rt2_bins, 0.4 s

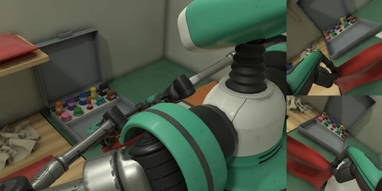R 422 -105 105, 2 9 -100, 100 2 2, 0, tips 14 43 121, 24 44 123, 7 58 123, -10 43 56, -22 41 51. L 422 97 104, 2 -8 -100, -100 -3 -2, 0, tips 13 -40 121, 22 -43 123, 7 -58 123, -10 -43 56, -22 -42 51. Base. Camera -194 457 789, 63 -53 -56, -64 -77 0

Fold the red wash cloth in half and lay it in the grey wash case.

0 133 126 153 128 128 128 255 128 128 128 128 128 128 128 128 128 128 128 128 128 128 128 134 126 153 128 128 128 255 128 128 128 128 128 128 128 128 128 128 128 128 128 128 128 128 128 128
